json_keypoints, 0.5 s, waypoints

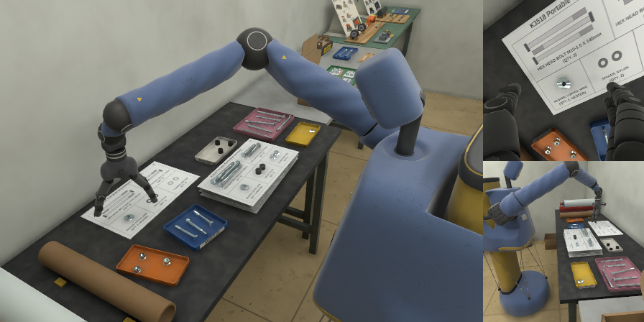R 789 308 68, 1 3 -100, -38 -93 -3, 152, tips 0 -91 177, 15 89 178, -15 90 179. Base. Camera -156 815 881, 55 -63 -55, -77 -64 -2
{"arm": {"points": [787.5, 304.5, 187.6, 821.1, 387.8, 70.4, 756.3, 228.2, 64.9], "thumb": [0.0, -91.0, 177.0], "index": [15.2, 89.4, 178.4], "middle": [-15.2, 89.7, 178.7]}, "base": [0.0, 0.0, 0.000]}

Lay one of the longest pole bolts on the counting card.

{"arm": {"points": [788.2, 251.1, 214.5, 813.6, 322.6, 96.8, 765.4, 186.8, 92.3], "thumb": [0.0, -73.8, 176.2], "index": [15.2, 69.6, 177.7], "middle": [-15.2, 70.1, 177.9]}}
